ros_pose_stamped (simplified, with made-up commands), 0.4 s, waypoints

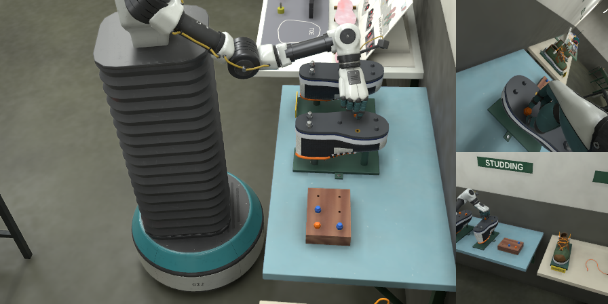R 570 -304 180, 0 0 -100, 8 -100 0, 6, tips 9 31 124, 16 60 125, 7 45 63, -10 42 56, -22 42 51. Base. Camera 264 -1600 1338, -4 71 -70, 100 -2 -8
pose: {position: {x: 0.5704, y: -0.3037, z: 0.1798}, orientation: {x: 0.999, y: 0.039, z: -0.001, w: 0.001}}
gripper: {position: 0.0061}
thumb: {thumb_x: 0.0093, thumb_y: 0.0313, thumb_z: 0.1236}
index: {index_x: 0.0156, index_y: 0.0601, index_z: 0.1251}
middle: {middle_x: 0.0066, middle_y: 0.0448, middle_z: 0.0630}
ring: {ring_x: -0.0099, ring_y: 0.0420, ring_z: 0.0561}
little: {little_x: -0.0219, little_y: 0.0417, little_z: 0.0511}
base: {forward: 0.0000, left: 0.0000, turn_left: 0.000}

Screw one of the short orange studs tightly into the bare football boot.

pose: {position: {x: 0.5721, y: -0.3028, z: 0.1797}, orientation: {x: 0.999, y: 0.040, z: -0.001, w: -0.001}}
gripper: {position: 0.0154}
thumb: {thumb_x: 0.0151, thumb_y: 0.0253, thumb_z: 0.1241}
index: {index_x: 0.0146, index_y: 0.0686, index_z: 0.1251}
middle: {middle_x: 0.0067, middle_y: 0.0429, middle_z: 0.0703}
ring: {ring_x: -0.0099, ring_y: 0.0408, ring_z: 0.0639}
little: {little_x: -0.0216, little_y: 0.0391, little_z: 0.0566}
